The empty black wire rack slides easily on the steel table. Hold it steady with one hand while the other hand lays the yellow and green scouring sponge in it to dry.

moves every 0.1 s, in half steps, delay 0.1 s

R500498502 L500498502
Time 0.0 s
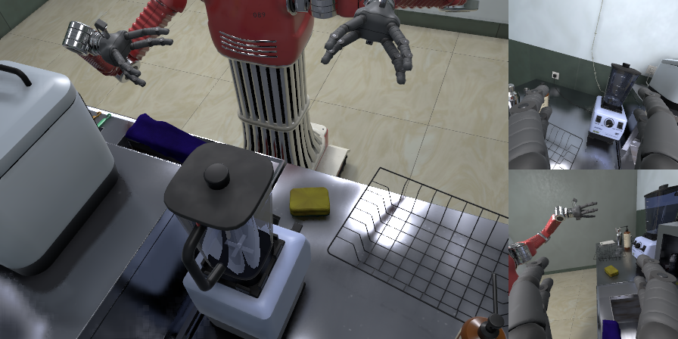C550 R413673490591507459459515410126t518426647i518574647m482574647r482426647e356731567 L536643425469507405407479529126t518574647i518426647m482426647r482574647e613675526

R508502499496498504500t500501500i500499500m500499500r500501500 L502512504502502498500t500498500i500501500m500501500r500499500
R523508492487498507500t500505502i500492503m500492503r500508503 L502534506509506493500t500494502i500509503m500509503r500491503
R539514485479496512500t500501500i500499500m500499500r500501500 L503558508513508487500t500499500i500502500m500502500r500498500
R548520482473494518500t500504499i500497499m500497499r500503499 L503578510517512485500t500497500i500503500m500503500r500497500
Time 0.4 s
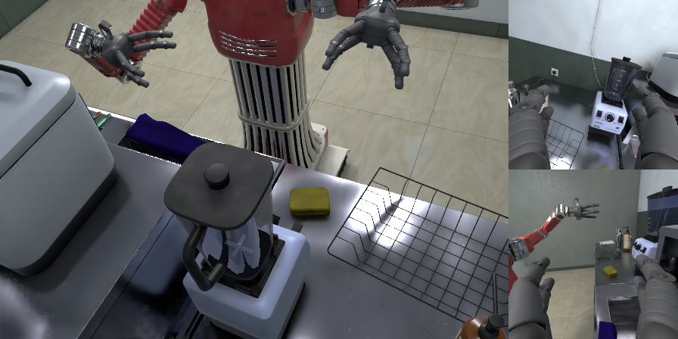C550 R416675488591508460459508409125t518429648i518570648m482570648r482430648e357731566 L536648426466512407407481531125t518570648i518430648m482430648r482570648e614674528

R552522480468492520500 L503590512519514483500t500498499i500501499m500501499r500499499
R554524480468492520500t500504499i500497499m500497499r500503499 L505594512521514482500t500496499i500503499m500503499r500497499
R556526478468494520500t500504500i500496500m500496500r500504500 L505594512522514480500t500497499i500503499m500503499r500497499e504492524
R554524478468494520500t500504500i500495500m500495500r500505500 L503594512521514482500t500496500i500504500m500504500r500496500
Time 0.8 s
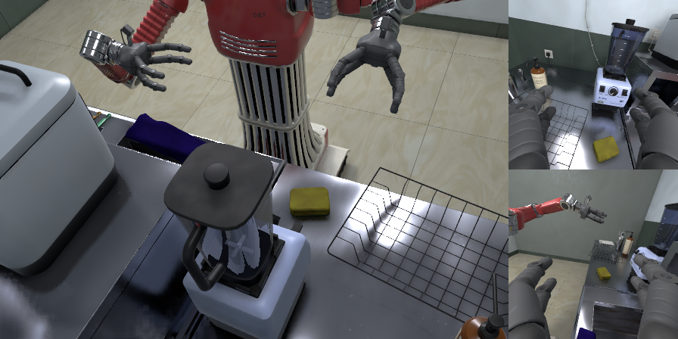C550 R429681483592513463466477409117t518433646i518567647m482567647r482433647e364734559 L537672429460532414408489539117t518567646i518434647m482434647r482566647e615672537

R554524478468492520500t500504500i500495500m500495500r500505500 L501594512521514482500t500496500i500504500m500504500r500496500
R554524478468492522500t500503500i500496500m500496500r500504500 L503594512521514482500i500505500m500505500r500495500
R554526478468494522500t500505500i500496500m500496500r500504500 L503594512521516482500t500497500
R554524480468494520500t500503500i500496500m500496500r500504500 L503594512521516482500t500497500i500504500m500504500r500496500
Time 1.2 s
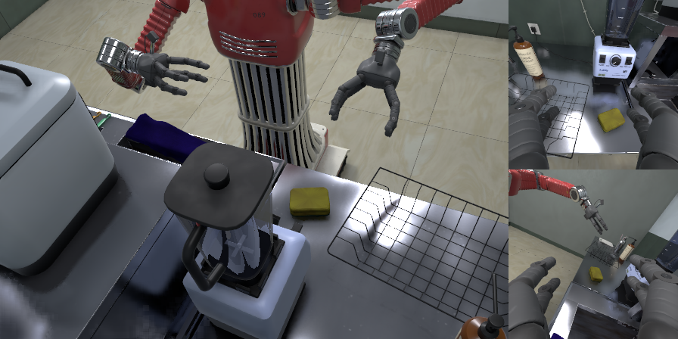C550 R439686479592518465476454414108t518438646i518562647m482562647r482438647e368735555 L537691431457549424411494546108t518563646i518438647m482438647r482562647e615670538

R554524480468494520500t500505500i500495500m500495500r500505500 L501594512521514482500t500497500i500503500m500503500r500497500e496502478
R554524478468494520500t500502500i500495500m500495500r500505500 L501594512522514480500t500497500
R554524478468492520500t500505500i500495500m500495500r500505500 L503590510521514482500t500499501i500504501m500504501r500496501
R552522480471492518500t500507500i500495500m500495500r500505500 L503588510521512484500t500493501i500513501m500513501r500487501
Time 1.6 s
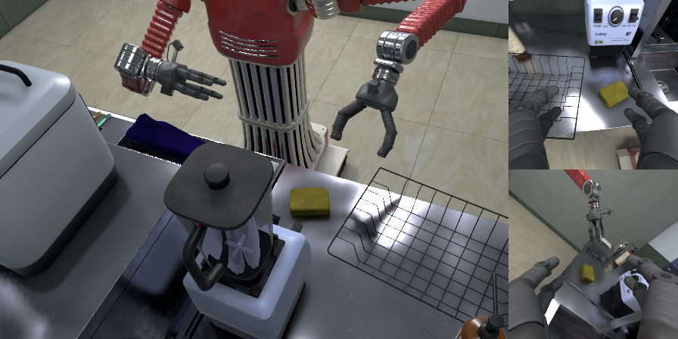C550 R451693474591523464488433427098t518443646i518556647m482556647r482444647e374735550 L538712434458566438417499555101t518559647i518442647m482442647r482558647e615669535

R543518483475494516500t500510500i500495500m500495500r500505500 L501572510517510485500t500501500i500500499m500500499r500500499
R531514490481496513500i500495500m500495500r500505500 L501552508511508489500t500496500i500505500m500505500r500495500
R518506495489498507500t500500501i500495500m500495500r500505500 L500528504507504492500t500502499i500493499m500493499r500507499
Rt500499500i500496500m500496500r500504500 L500508502
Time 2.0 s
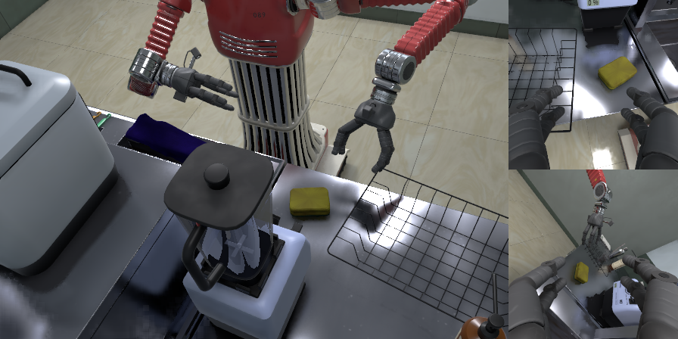C550 R460697470589527464500420440082t518452647i518550647m482550647r482450647e379735546 L538728436461576449421500561093t518556647i518447647m482447647r482553647e613670528

Rt500500499
Rt500503500 Lt500501500
Rt500504500i500492500m500492500r500508500
Rt500508500i500486499m500486499r500514499
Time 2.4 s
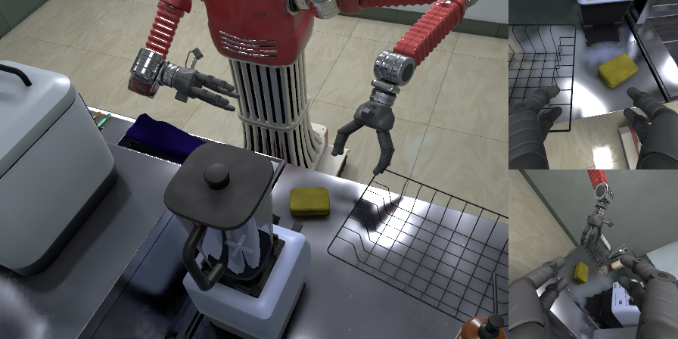C550 R460697470589527464500420440077t518453647i518546647m482546647r482454647e379735546 L538728436461577449421500561100t518558647i518442647m482442647r482558647e613670528

Rt500499500i500499500m500499500r500501500
R502496502t500498500i500506500m500506500r500494500 L502494502
Rt500496500
hold
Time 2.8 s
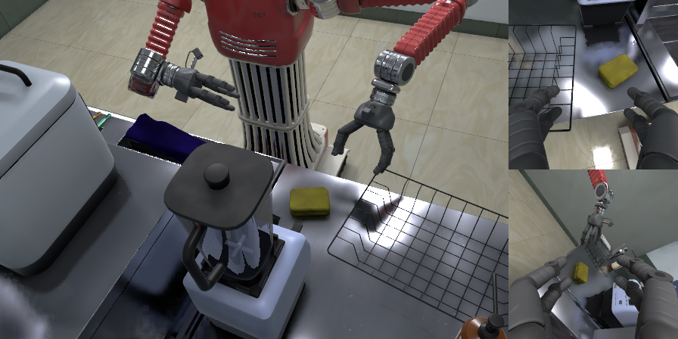C550 R460697470589527464500420440076t518453647i518545647m482545647r482455647e379735546 L538727436461577449421500561100t518558647i518442647m482442647r482558647e613670528

R500496502
hold
R500496502498500500500t500503500i500498500m500498500r500502500 L500502502
Rt500504500i500495500m500495500r500505500 L500518502
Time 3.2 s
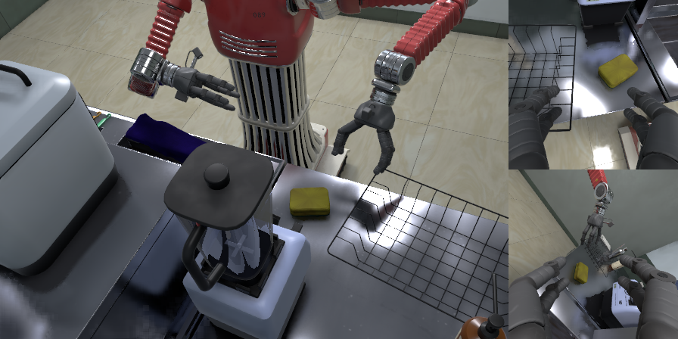C550 R460696470589526464499420440077t518453646i518547646m482547646r482453646e379735546 L538728436461577449421500561100t518558647i518442647m482442647r482558647e613670528

R502498500496500502500t500509500i500487500m500487500r500513500 L498532502
R502500500494500504500t500502500i500498500m500498500r500502500 L498536502
R502498500494498506500t500503500i500498500m500498500r500502500 L496532504500502500500
R502498502494498506500t500502500i500497500m500497500r500503500 L481516511
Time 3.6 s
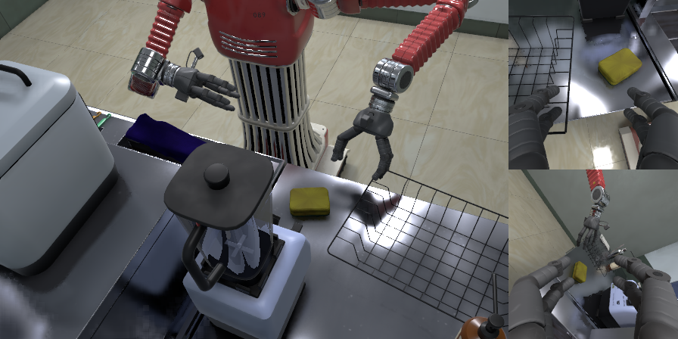C550 R460697470589527463501418443064t518459647i518540647m482540647r482460647e379735546 L538734436461577449421500561100t518558647i518442647m482442647r482558647e613670527

R502498500492498505500t500507499i500489499m500489499r500511499 L462504519
R502498500490498505500t500502500i500497500m500497500r500503500 L448498526
R502498500490498505500t500504500i500497500m500497500r500503500 L444498530m500503501
R502498502489498507500i500497500m500497500r500503500 L444496530
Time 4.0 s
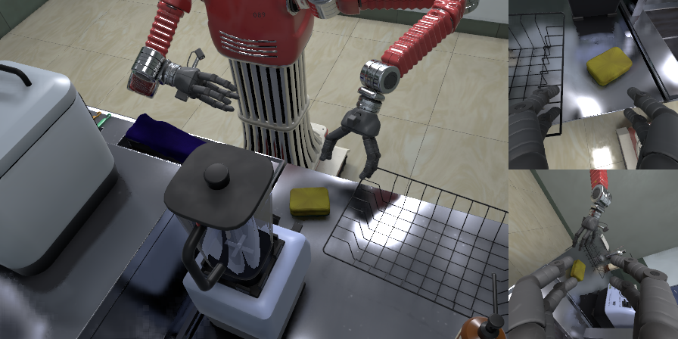C550 R460697470588528463506414449055t518463646i518534646m482534646r482466646e379734546 L528736441461577449421500562100t518558647i518442647m482440646r482558647e612672522

R502498502489498507500t500507499i500489498m500489498r500511498 L446496528
R502498500489498507500t500501500i500499500m500499500r500501500 L454496523m500504500
R502498500489496507500t500503501i500499501m500499501r500501501 L467492516t500498500i500502500m500501500r500498500
R502498500489496507500t500504501i500498501m500498501r500502501 L485470507500502502500i500504501m500504501r500496501
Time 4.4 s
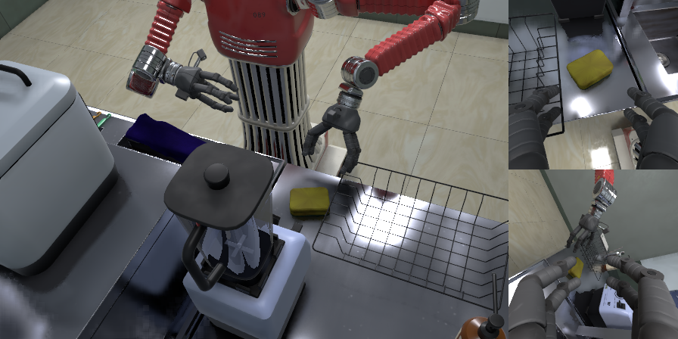C550 R461697470588530462512411456046t518467646i518530646m482530646r482470646e378733545 L518735445461577449421500562099t518558647i518442647m482441646r482558647e610675517

R502498500487498507500 L494456498500508500500t500492501i500513501m500512502r500487501
R504498502488498505500t500506500i500495500m500495500r500505500 L495468486500522498500t500489501i500517501m500517501r500483501
R504500500490498505500t500506500i500495500m500495500r500505500 L490488475502532496500t500489500i500516500m500516500r500484500
R502500498489498507500t500506500i500495500m500495500r500505500 L486498471502538496500t500504499i500495499m500495499r500505499
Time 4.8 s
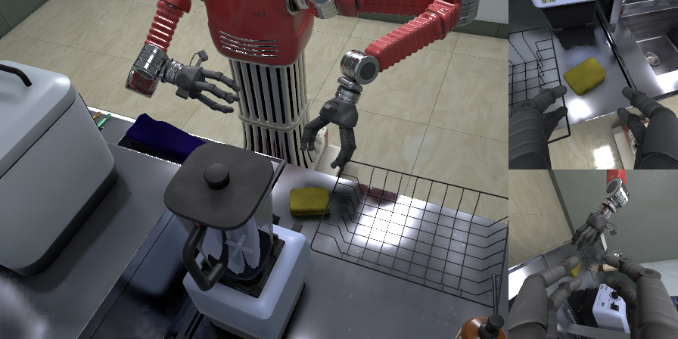C550 R461697470587531461516408464034t518475647i518525647m482525647r482475647e378733545 L516730443455578456431501572073t518547647i518458648m482456648r482542648e609675515

R502498500489498507500t500505500i500495500m500495500r500505500 L486500471502538496500t500505499i500495499m500496499r500505499
R502498502489498507500t500506498i500491498m500491498r500509498 L486500473500538494500i500490499m500491499r500510499
R504498502489498507500t500511496i500484495m500484495r500516495 L486500473500538494500
R502498500489496507500t500501500i500499500m500499500r500501500 L486500471500538496500i500496500r500504500
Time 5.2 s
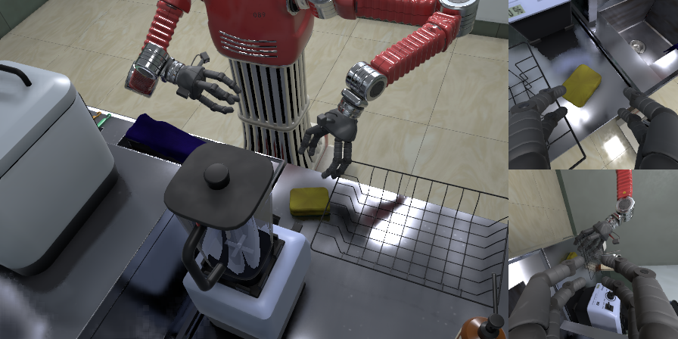C550 R461698469586532460521407471021t518481646i518518646m482518646r482482646e378733545 L513730438448580469451502587085t518552646i518451647m482450647r482549647e607678510

R502498500489496507500t500497502i500505502m500505502r500495502 L486500473500538496500
R502498500490498505500 L486500473502538494500
R502498502492498505500 L484500471502538494500
R502498502492498505500t500499500 L484500471500538496500e462516451
